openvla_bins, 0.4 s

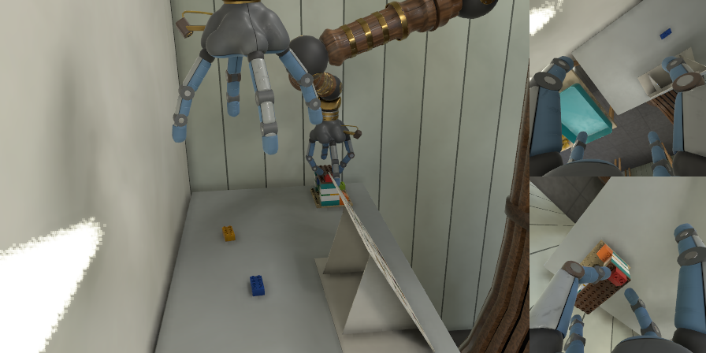R 221 -23 1758, 5 93 37, -100 7 -3, 43, tips 0 -31 177, 127 0 171, 0 32 178, -128 0 172. L -24 -84 809, 5 93 37, -29 -34 90, 195, tips 0 110 179, 110 0 179, 0 -110 179, -110 0 179. Camera 769, -5 -93 -37

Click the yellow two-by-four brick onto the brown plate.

117 124 120 129 127 130 62 128 127 129 135 128 122 128 128 128 117 128 119 128 128 128 128 128 128 255 128 128 128 128 128 128 128 128 128 128 128 128
